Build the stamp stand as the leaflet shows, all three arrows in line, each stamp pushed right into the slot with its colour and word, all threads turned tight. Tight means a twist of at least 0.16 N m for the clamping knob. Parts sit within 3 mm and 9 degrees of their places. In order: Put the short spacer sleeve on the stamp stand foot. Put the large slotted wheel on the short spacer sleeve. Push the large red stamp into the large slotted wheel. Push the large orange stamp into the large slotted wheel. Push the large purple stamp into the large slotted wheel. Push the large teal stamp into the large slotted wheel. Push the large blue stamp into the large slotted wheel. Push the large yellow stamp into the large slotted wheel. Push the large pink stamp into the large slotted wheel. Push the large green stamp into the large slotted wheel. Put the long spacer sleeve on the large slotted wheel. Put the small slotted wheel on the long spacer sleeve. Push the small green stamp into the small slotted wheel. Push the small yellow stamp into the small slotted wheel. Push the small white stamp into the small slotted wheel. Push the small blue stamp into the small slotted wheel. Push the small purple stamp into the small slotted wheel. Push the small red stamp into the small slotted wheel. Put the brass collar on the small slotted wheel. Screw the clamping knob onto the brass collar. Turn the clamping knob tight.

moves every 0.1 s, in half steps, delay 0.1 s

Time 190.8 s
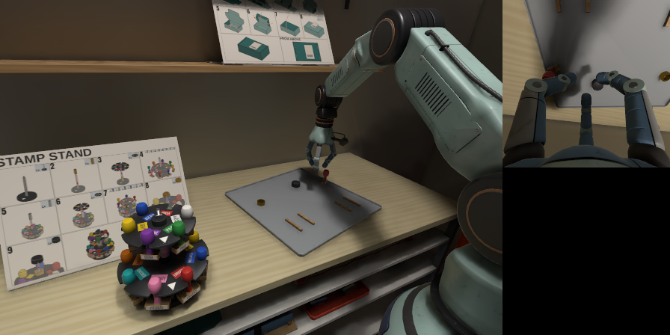C524 R567591470500600499400500491035t500474646i522513646m478513646e575491392

R557526566502510499500
R541522546
R526516529
R511508513
hold
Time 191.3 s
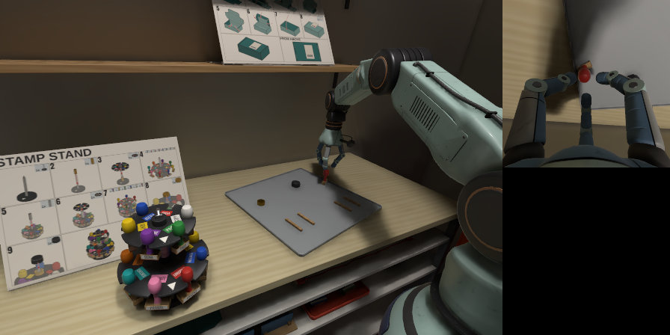C524 R578596481500600499400500496035t500474646i522513646m478513646e581504400

R500500500
hold
hold
R500516500
R500530500
R501534502t500503499i496497499m504498499
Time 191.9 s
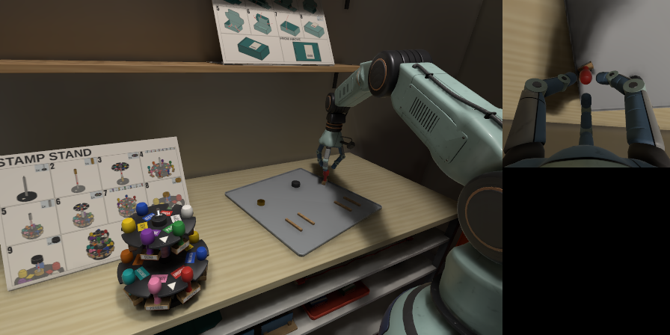C524 R578600481500600500400500496035t500474646i522513646m478513646e581506400

R500530500t500502500i498499500m502499500
R500520500t500504499i495497498m504497498
Rt500499501i501501501m499501501
Rt500503499i495497499m504498499
Rt500503501i498499501m502499501
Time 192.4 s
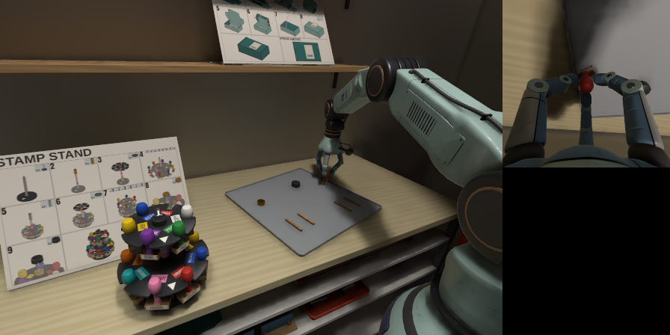C524 R578604481500600500400500496029t500477646i519511646m481511646e581508401

Ri497498501
Rt500503501i497499501m502499501
Rt500505500i497498500m503498500
Rm504498500
Rt500503498i495497497m504498498
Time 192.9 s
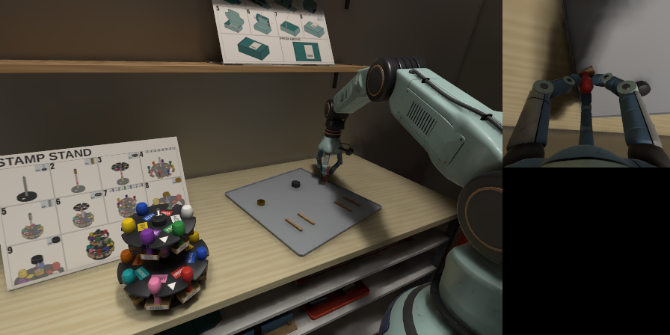C524 R578604481500600500400500496021t500482647i516509647m483510647e581508401

Rt500507496i489494494m509494495
Rt500511494i484491491m514491492
Rm514492492
Rt500511495i486492492
hold
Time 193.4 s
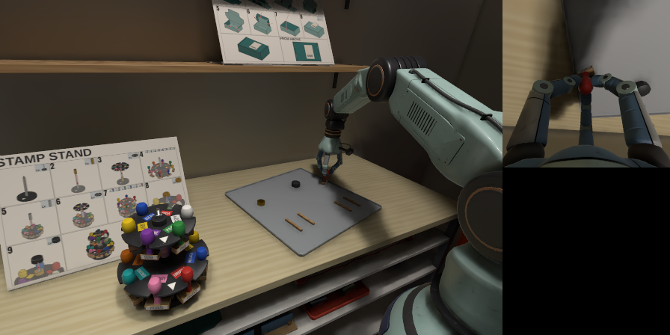C524 R578604481500600500400500496018t500483646i514508646m484509646e581508401

hold
R490492491
R476484481500498500500
R456478463500490500500
R440476448500482500500
R427472436500474500500
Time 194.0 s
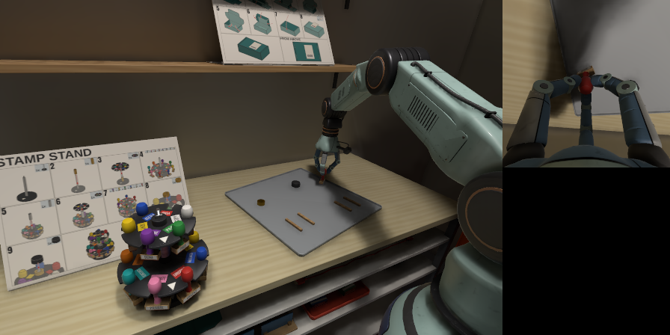C524 R571601476500600500400500491018t500483646i514508646m484509646e576498396

R417470429500468500500
R412470424498464501500
R412472424498462501500
R412474426500458500500
R412474424500456500500
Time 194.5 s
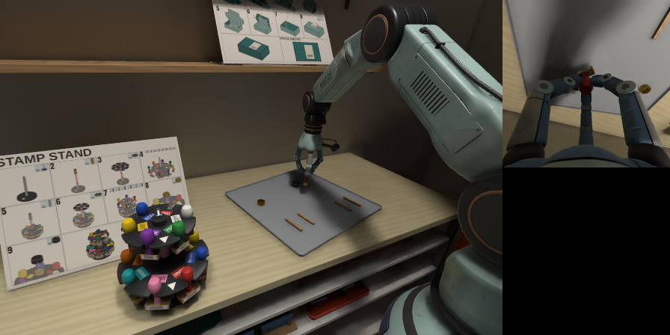C524 R548593456500600501409500459018t500483646i514508646m484509646e564482383

R412474424498454501500
R412474424499450503500
R412474426499448503500
R412474424500448500500
R412476426500450500500
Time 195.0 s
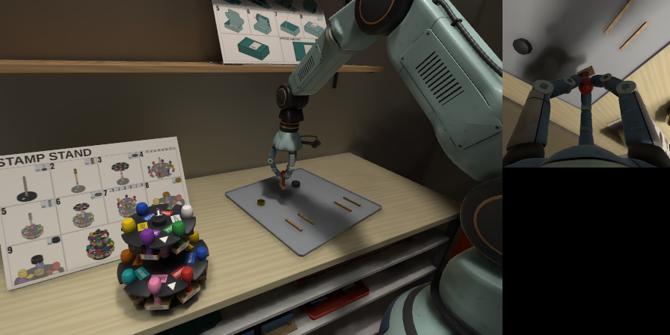C524 R523586435499600501437500422018t500483646i514508646m484509646e555473369

R410476425498448501500
R410476425498448501500
R412480424500450500500
R412480424501450502500
R413480424499450503500
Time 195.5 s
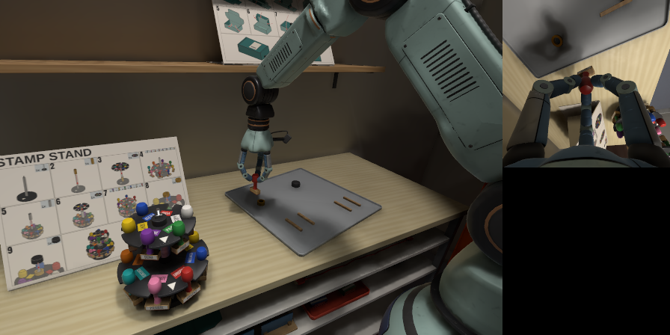C524 R498579414500600501482501402018t500483646i514508646m484509646e546469358

R413480424498454501500
R411480423498456501500
R412480424500458500500
R414482426501460502500
R416484425499466503500
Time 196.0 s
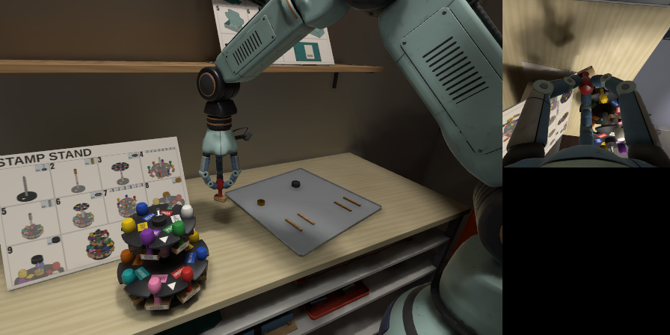C524 R474574393500600501525501403018t500483646i514508646m484509646e537470349

R419484428498470501500
R435490441498478501500
R451494454498484501500
R468498465500490500500
R480502475501494502500
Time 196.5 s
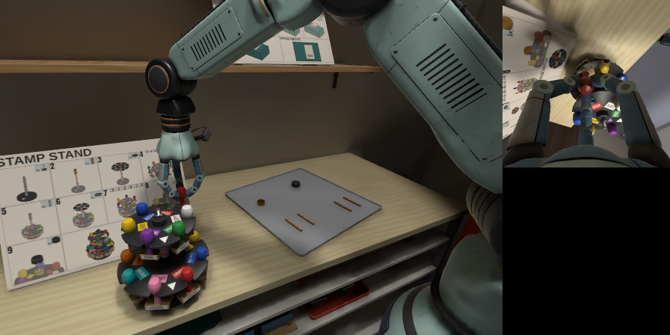C524 R456571376500600500546500411018t500483646i514508646m484509646e529474343

R489502487
Ri487492493m515493492
hold
hold
hold
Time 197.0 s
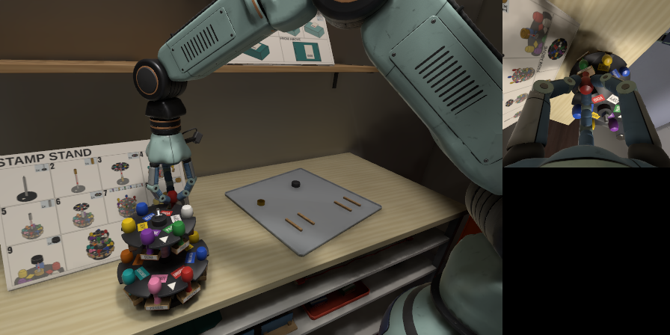C524 R454571374499600500548501412018t500483646i514508646m485509646e528475342

R502500495499500498500
R501500487
R500500478
R499500475
R498502477i486493493m514492492
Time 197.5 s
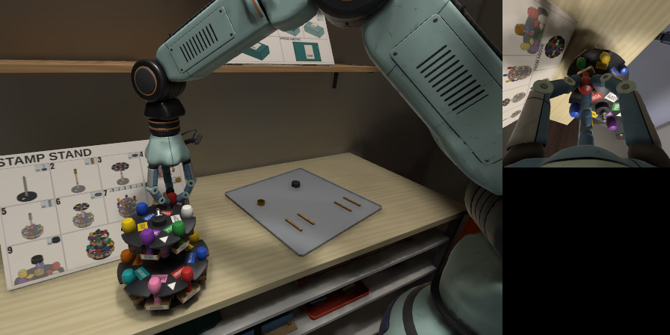C524 R454571370500600500548500412018t500483646i514508646m485509646e528474341

R499504485t500508497i489495495m511494495
R499502492t500503499i496498499m504498499
Rt500499500i501500500m499501500
Rt500497500i503501500m498502500
Rt500495499i504502499m496502499
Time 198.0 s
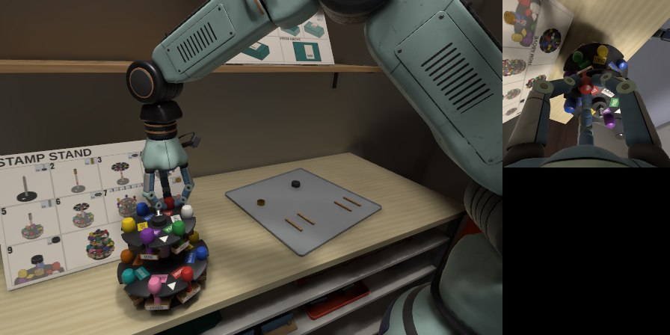C524 R454572367499600500548500412022t500481647i516509647m483510646e528473340

Rt500493500i507505500m494503500
Rt500495500i505504500m495502500
Rm497501501
hold
hold
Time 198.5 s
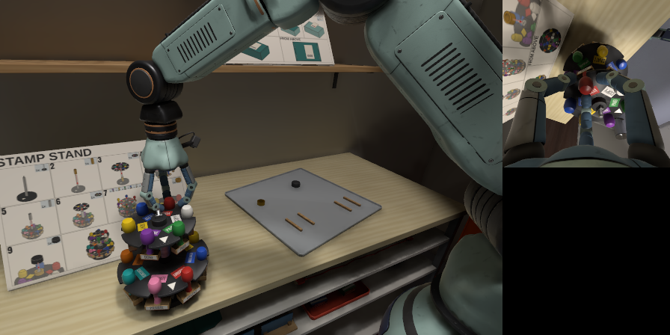C524 R454572367500600500548500412036t500474646i522513646m477513647e528473340

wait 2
R503486503t500498500i502501500m499501500
R508472510
R520464525
R530464540
R541472553502502499500
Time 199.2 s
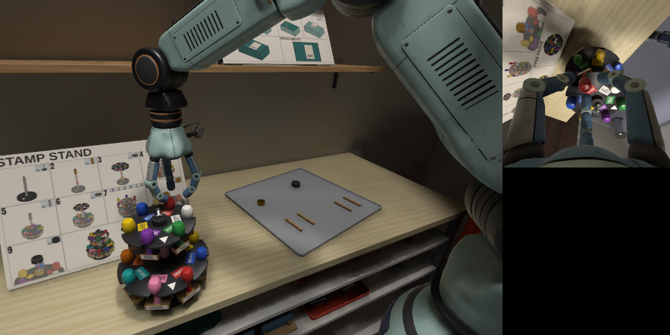C524 R458565373499600500548500412039t500472646i524514646m476514647e533470341

R549486563501504497500
R559502576499508498500
R565518587500512500500
R566532589502514499500
R565544587501514497500
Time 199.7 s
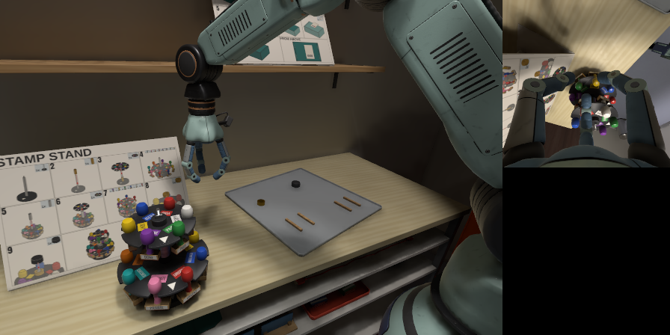C524 R474567394500600500540500408039t500472646i524514646m476514647e540469349

R562550584502514499500
R563554583502516499500
R563556581502516499500
R561556577502516499500
R562558579502516499500
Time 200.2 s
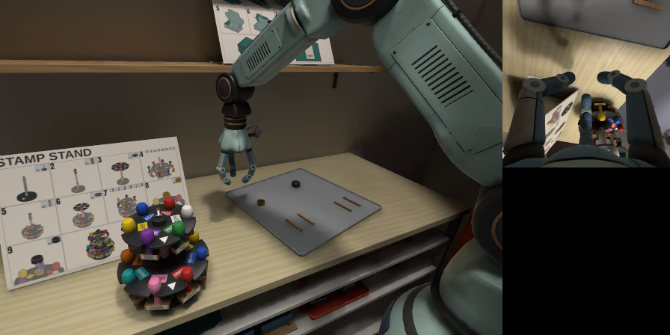C524 R491581416501600500526500403039t500472646i524514646m476514647e542475362

R561558577500514500500
R558562574500512500500
R555566571502510499500
R545566558
R535560542502502499500
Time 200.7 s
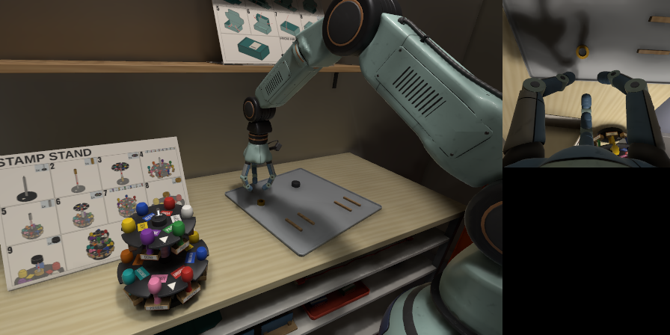C524 R507599436501600500516500401039t500472646i524514646m476514647e545486376

R520550525
R509536512
R503520503
hold
hold
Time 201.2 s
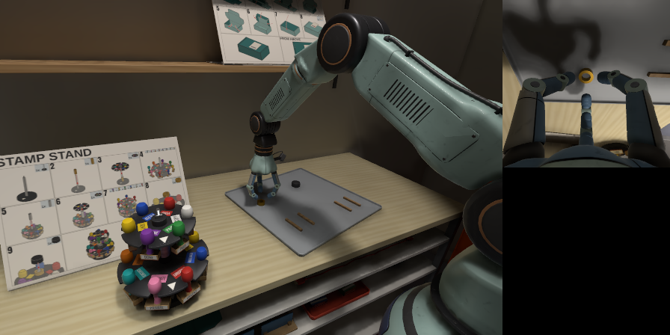C524 R510607440501600500516500401039t500472646i524514646m476514647e545492381

hold
R497514499i499499500m501499500
R497528499i500500501
R499534498t500503499i496497498m505497498
R500530500498500501500t500502500i498499500m501499500
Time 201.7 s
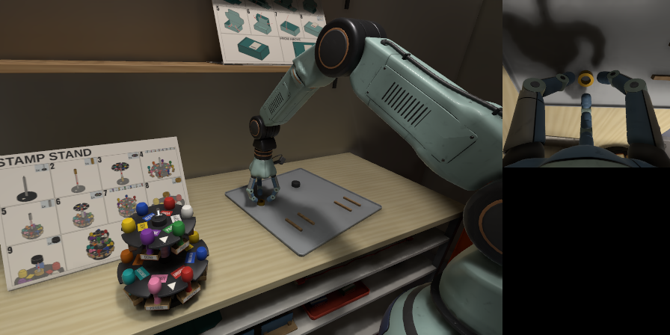C524 R510612439501600500516500401037t500473646i523513646m478513646e544494382

R500516500t500503499i495497498m505497498
R500504500t500498501i501501501m499501501
Rt500503500i496498499m504498499
Rt500503501i498499501m502499501
Ri497498501m503498501
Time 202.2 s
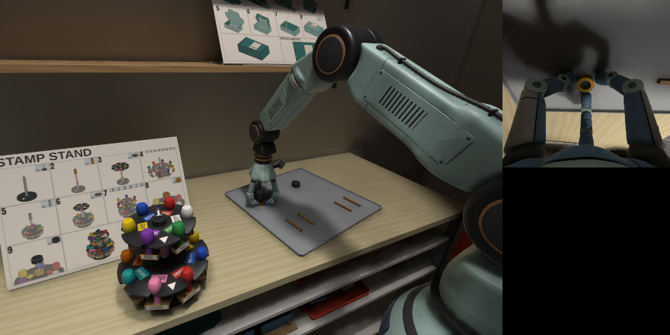C524 R510614439501600500516499401028t500477646i519511646m482511646e544496383

Rt500504501i497499501m503498501
Rt500505500i496498500
Rt500502499i498499499m502499499
Rt500505497i493495496m508495496
Rt500509496i488493494m513492493
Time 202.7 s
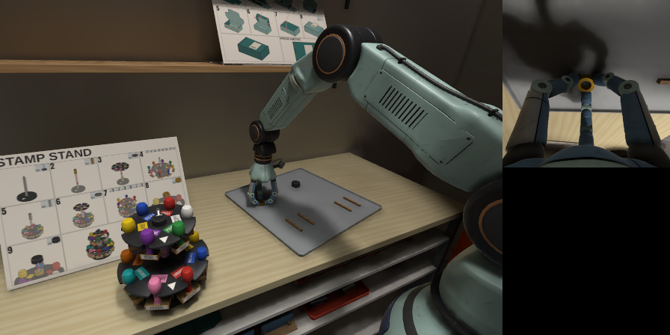C524 R510614439501600500516499401024t500479647i517510646m484510647e544496383

Rt500510495i487492493m514492492
hold
Ri488494494m513493493
Ri487494494
hold
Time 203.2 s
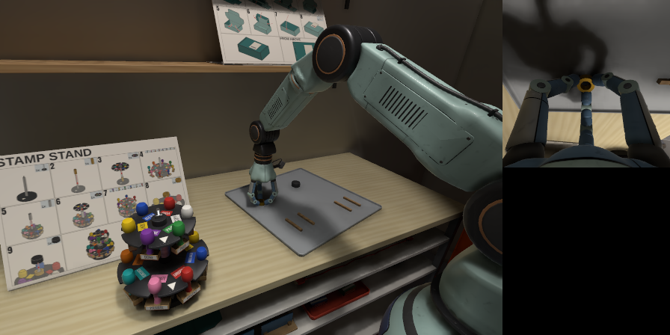C524 R510614439501600500516499401022t500480646i516509646m485509646e544496383

hold
R496486495
R491470486
R480454469
R470444454499498498500
R458432439499496498500
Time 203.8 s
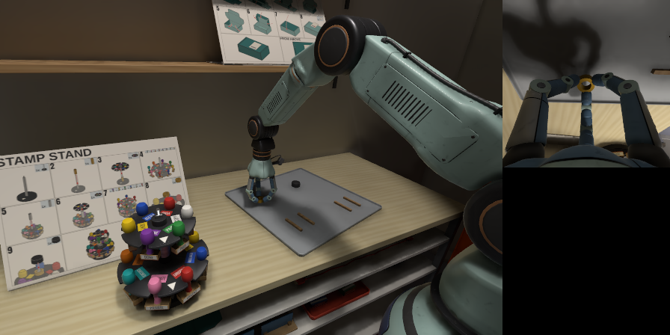C524 R506607435501600500516500401022t500480646i516509646m485509646e543488377

R450428429500492500500
R448426424500490500500
R447426422498490501500i487495493m512492493
R447428422498488501500
R447430422497486499500
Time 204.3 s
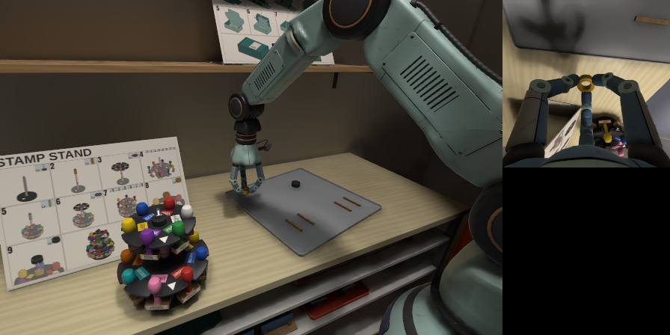C524 R491585413501600501525500403022t500480646i516509646m484509646e542474361

R448430419497486499500
R448430419498486501500
R448432419498484501500
R448432419498484501500
R447436417498486501500
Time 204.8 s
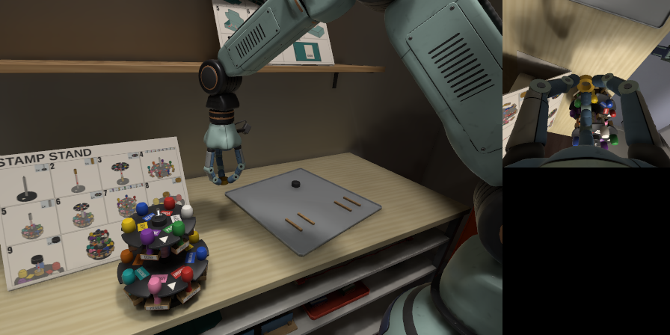C524 R478568392501600500537500407022t500480646i515509645m484509646e542466347

R446440414498486501500
R445450410497486499500
R441462407497488499500
R439484407498490501500
R441504411500490500500
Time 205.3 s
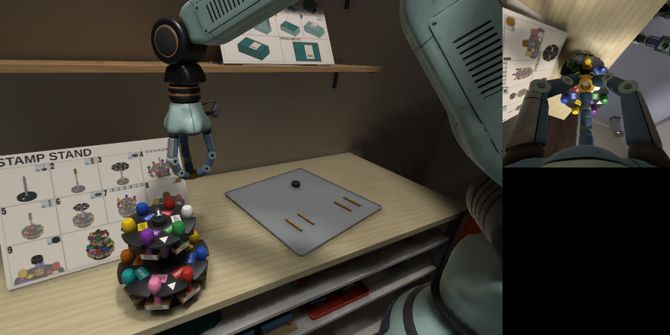C524 R463554368501600500549499413022t500480646i515510645m484509646e538465336

R452522430500492500500i489494495m514493493
R465532453
R479532474498498501500
R491528488
R499516496
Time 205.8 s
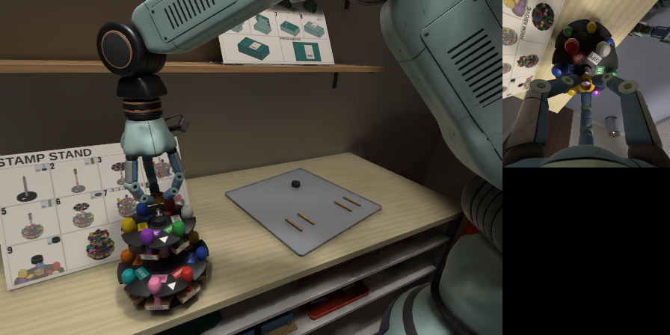C524 R452561353502600500553499415022t500480646i516509646m484509646e531469333

hold
hold
R501500502
hold
hold
R500508500501500502500
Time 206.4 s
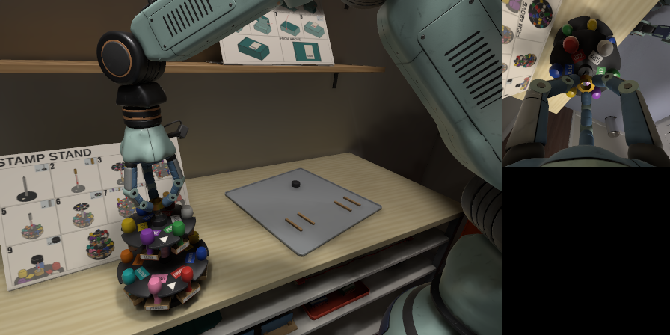C524 R453562353501600499553499415022t500480646i516509646m484509646e530469333

R501516502
R501520502501498502500
R501522502
R500522500
R500518500t500506498i490495496m510494495
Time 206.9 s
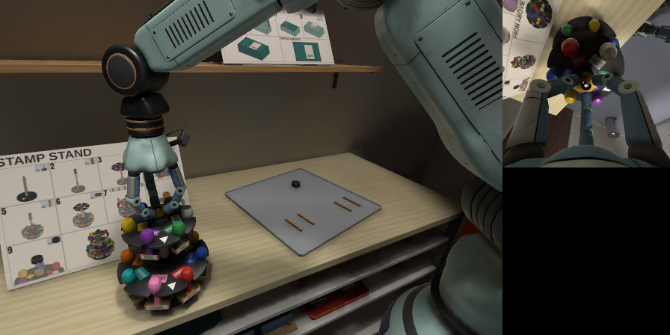C524 R453567353500600500554500416022t500480646i516509646m484509646e530470333

R500510500t500502500i497498499m504498499
R500504500t500499500i501500500m499501500
Rt500497500i503502500m497502500
Rt500495500i504503500m496503500
Rt500493500i506504500m493504500
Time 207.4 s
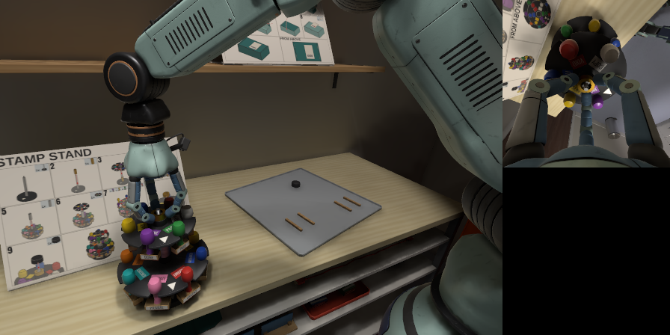C524 R453569353500600500554500416029t500476646i519511646m481511646e529471333

Rt500496500
hold
Rm499500500
hold
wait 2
R503486501t500496500i504502500m496502500
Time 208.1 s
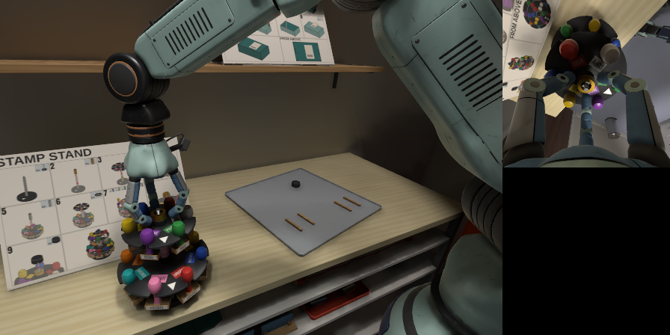C524 R453569353500600500554500416039t500472646i524514646m476514646e529471333

R505470507
R517458521
R530454540
R543464557500504500500
R555478571500506500500
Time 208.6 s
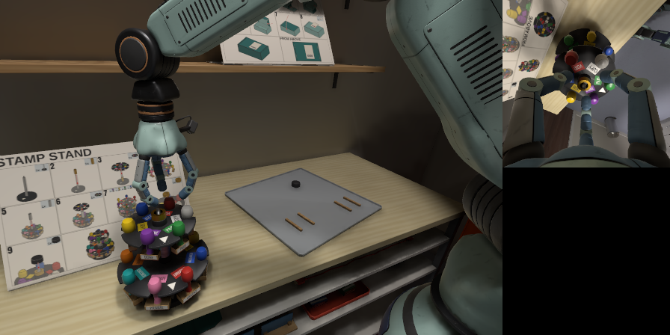C524 R459559362500600500553500415047t500468646i528516646m472516646e536466335

R562494584500508500500
R567506592499512498500
R566514595499514498500
R565522597502516499500
R562530596502518499500
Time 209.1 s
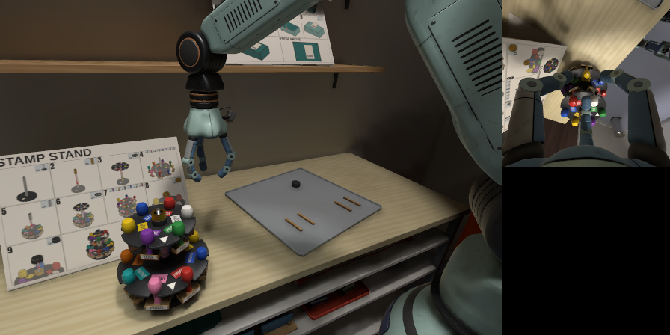C524 R477561387500600499543499410048t500468646i528516646m472516646e544464344

R563536594502518499500
R562542592502520499500
R564544589502520499500
R566544589502520499500
R567542586502520499500
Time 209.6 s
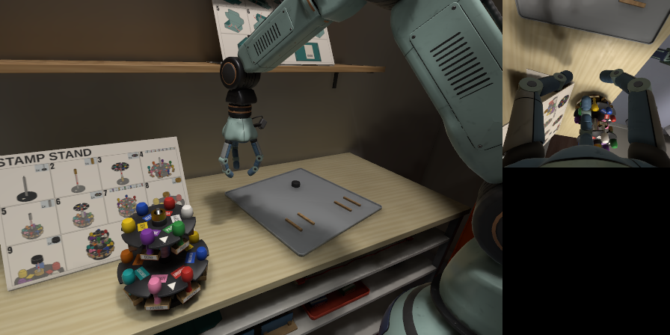C524 R494572412500600499525499403048t500468646i528516646m472516646e547468357

R569544585502520499500
R570546583502520499500
R570546585502520499500
R571544586502520499500
R570544585502518499500
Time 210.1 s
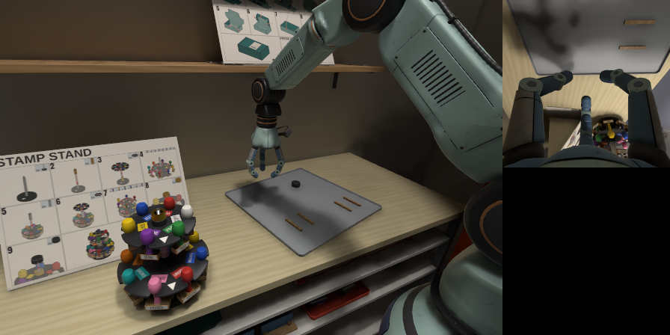C524 R514585436500600500506500400048t500468646i528516646m472516646e552477372

R570544583502516499500
R572544582502514499500
R572544584502512499500
R569544581502508499500
R568546579500506500500
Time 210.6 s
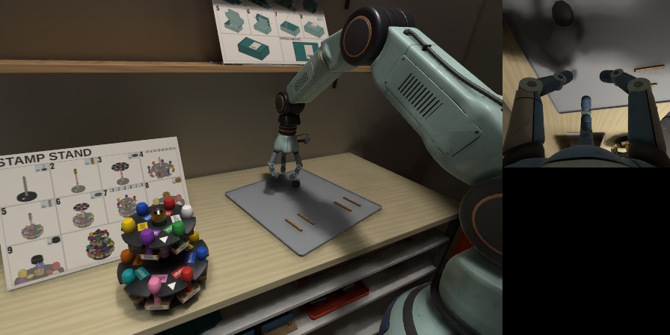C524 R534597459500600500494500400048t500468646i528516646m472516646e558491388

R560542569
R552538559502500499500
R535530542
R520522525
R511512513
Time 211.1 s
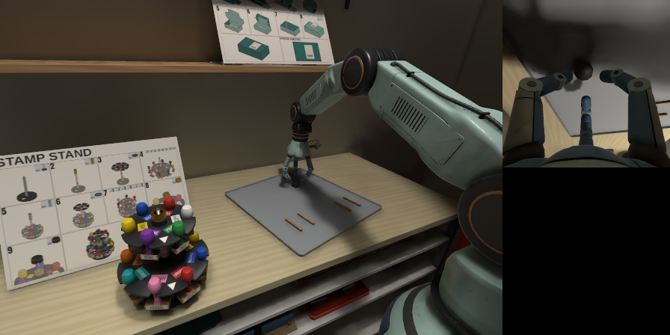C524 R546606473501600500493500400048t500468646i528516646m472516646e564505397

hold
hold
hold
hold
R497516499i499500500m501500500
R497530499t500504499i495497499m505497499
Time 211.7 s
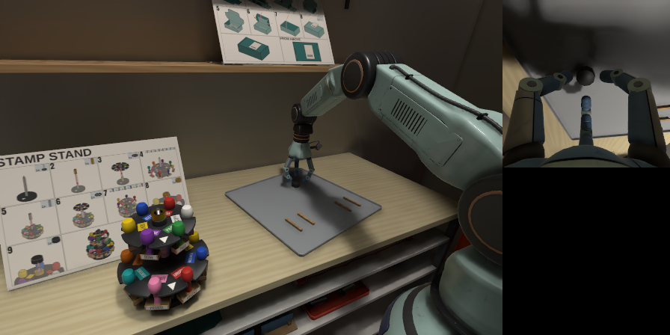C524 R546607473501600500493500400048t500468646i528516646m472516646e564507397

R500536500t500502500i498499500m502499500
R500532500t500504499i495497498m505497498
R500518500t500499501i501500501m500500501
Rt500503500i495497499m505497499
Rt500499501i502501501m498501501
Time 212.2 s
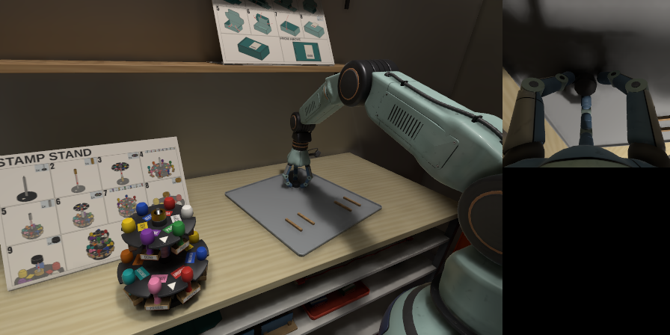C524 R546614473501600500493500400039t500471646i524513646m477513646e564510399

Rt500504501i497498501m503498501
Rt500504500i497499501
Rt500505500i496498500m504498500
Rt500503499
Rt500506498i493496497m507496497
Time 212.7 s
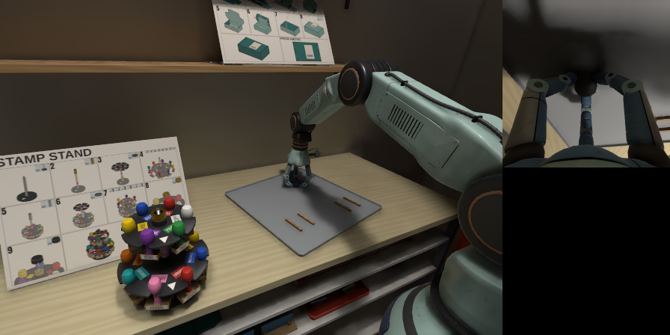C524 R546614473501600500493500400032t500476647i521512647m479512647e564510399

Rt500509497i489493495m511493495
Rt500509496i488493494m512493494
Rt500509496
hold
Rt500509496m512493494
Ri488493494
R496494495t500510496m513493494
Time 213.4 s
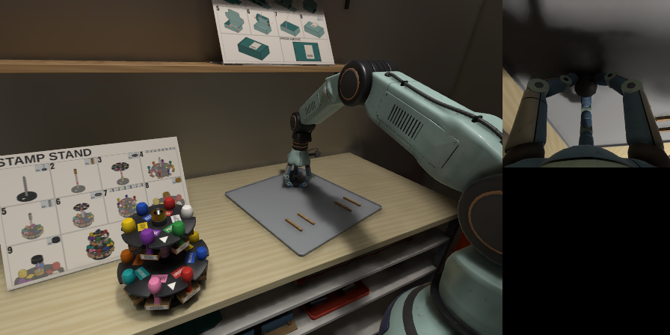C524 R546614473501600500493500400029t500477646i520511646m481511646e564510399

R488486485
R476474471500498500500
R463464452500496500500
R450456436499492498500i487493494m513492494
R439452425499486498500t500511496
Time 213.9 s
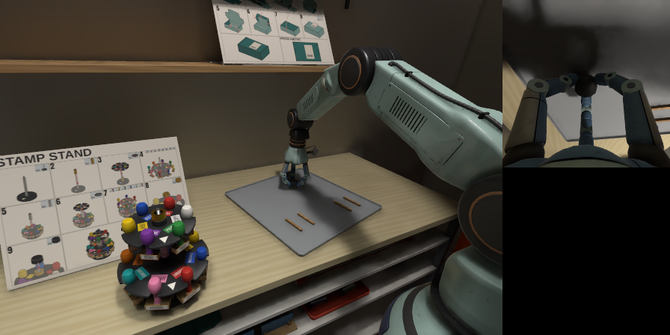C524 R540608465501600500495500400029t500477646i520511646m481511646e559498392

R434450416500482500500t500512495i485492492m515491492
R431448413498478501500i485492493
R433448414498476501500
R431448415498476501500
R431450415498474501500
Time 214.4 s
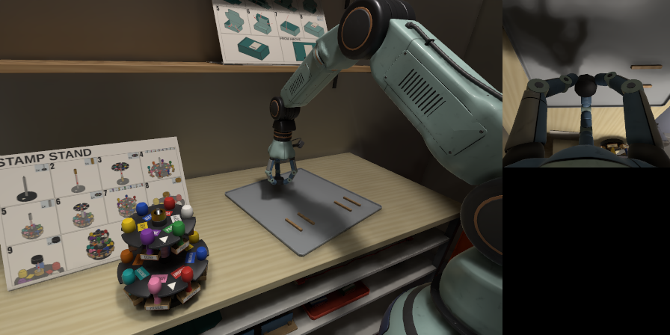C524 R522594442501600501514501401029t500477646i519511646m481511646e552480376

R431450413497472499500
R433450414497470499500
R431450415498470501500
R431448415498470501500
R433448414498470501500
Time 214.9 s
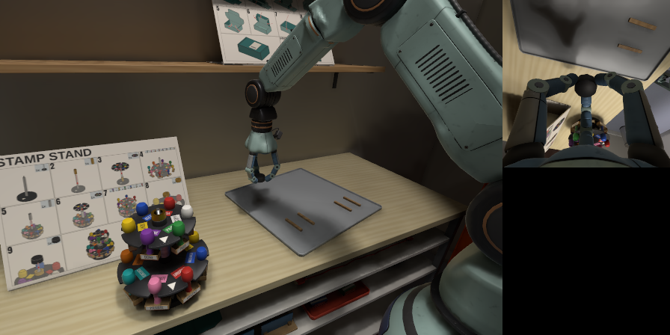C524 R502580418501600501541500409029t500477646i519511646m481511646e548470360

R434448416498470501500
R434446416498470501500
R434446416498470501500
R435444418498472501500
R434444416498472501500
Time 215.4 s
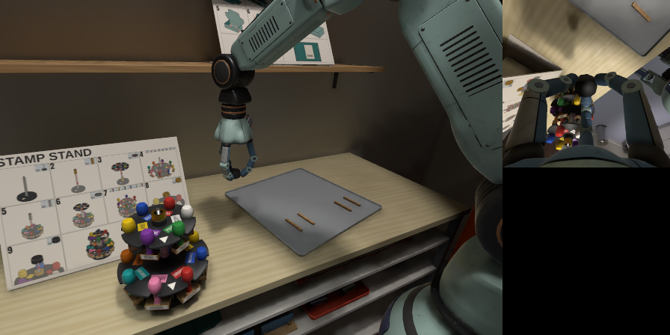C524 R482564392501600501567500426029t500477646i519511646m481511646e546464346

R434450416498474501500
R433460412498476501500
R430472407498476501500
R429488407498478501500
R430502411498482501500
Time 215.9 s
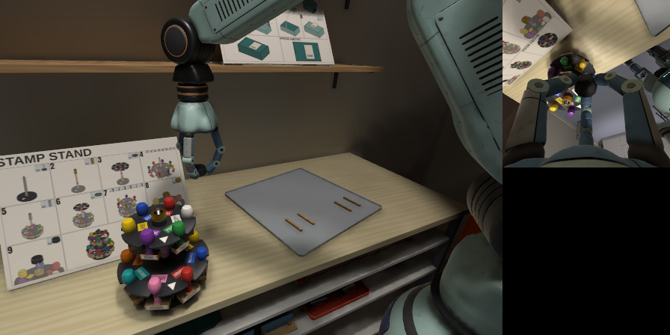C524 R466554370501600500581500442029t500477646i519511646m481511646e540464337

R438516421498486501500
R457528442498492501500
R473532463498496501500
R487532483
R496522495
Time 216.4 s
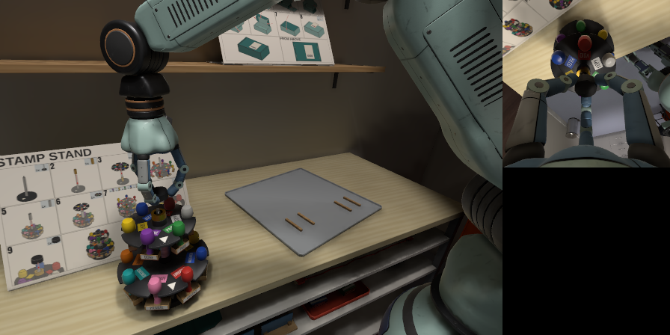C524 R453560353501600500586499450029t500477646i519511646m481511646e531469333

R500510500
hold
hold
R501504502501498502500
R501510504501496504500
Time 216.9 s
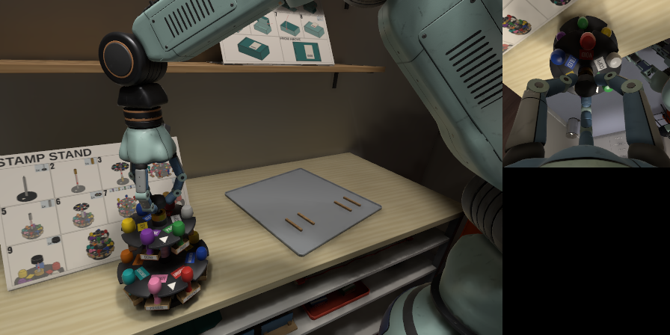C524 R453562353501600499586499450029t500477646i519511646m481511646e531469333

R501512502501498504500
R500510500501504502500
R500506500502528499500
R500504500502556499500
R500504500500582500500
